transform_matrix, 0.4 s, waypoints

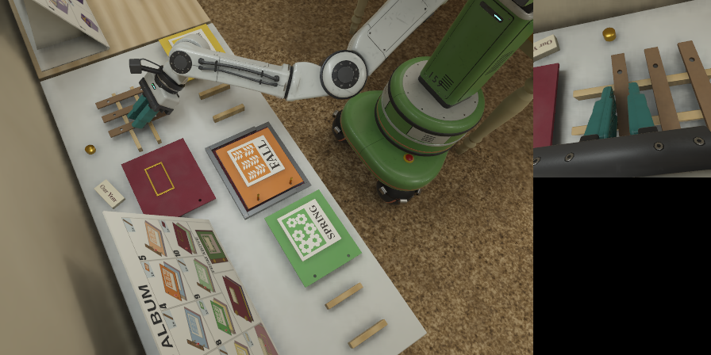R 1062 -155 36, 77 0 -64, 1 -100 0, 19. Base. Camera 1069 420 773, -26 -34 -90, -87 50 6
matrix: 0.643 0.007 0.766 1.062 0.007 -1.000 0.004 -0.155 0.766 0.003 -0.643 0.036; gripper: 0.019
base: 0.000 0.000 0.000

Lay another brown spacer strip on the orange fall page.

matrix: 0.643 0.007 0.766 1.045 0.007 -1.000 0.004 -0.131 0.766 0.003 -0.643 0.072; gripper: 0.009
